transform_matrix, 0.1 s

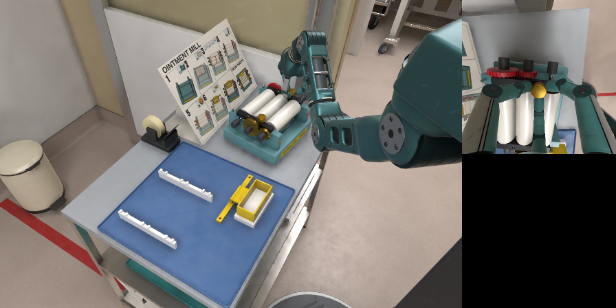R 644 -148 158, 9 -12 -99, -99 -7 -8, 26, tips 0 -24 150, 20 12 151, -15 9 148. Base. Camera -151 412 825, 64 -27 -72, -39 -92 0
matrix: 0.056 -0.994 0.089 0.644 -0.991 -0.067 -0.118 -0.148 0.124 -0.082 -0.989 0.158; gripper: 0.026; thumb: 0.000 -0.024 0.150; index: 0.020 0.012 0.151; middle: -0.015 0.009 0.148
base: 0.000 0.000 0.000

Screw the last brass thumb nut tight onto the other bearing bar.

matrix: 0.057 -0.994 0.088 0.644 -0.990 -0.068 -0.121 -0.148 0.127 -0.080 -0.989 0.165; gripper: 0.025; thumb: 0.000 -0.023 0.150; index: 0.021 0.012 0.151; middle: -0.013 0.007 0.148
base: 0.000 0.000 0.001
